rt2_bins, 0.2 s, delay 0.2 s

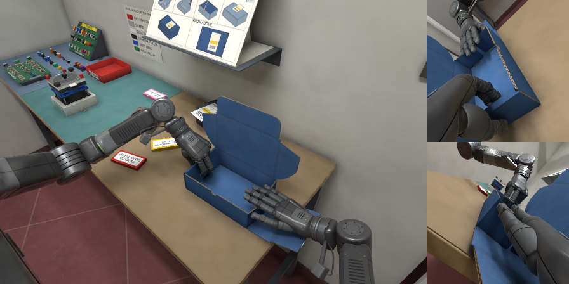R 528 -158 -8, 2 54 -84, 2 84 54, 32, tips 56 104 74, 26 147 93, 4 154 102, -17 144 98, -38 126 82. L 541 103 38, 12 -2 -99, -1 100 -3, 16, tips 14 -37 126, 23 -68 124, 6 -68 124, -10 -43 56, -22 -41 50. Base. Camera 121 -313 643, 59 49 -64, 62 -79 -3

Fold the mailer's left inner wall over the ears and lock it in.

0 128 128 128 128 128 128 183 128 128 128 129 126 129 128 128 128 128 128 128 127 127 129 128 129 129 120 128 129 209 128 128 128 128 128 128 128 128 128 128 127 128 128 128 128 128 128 128
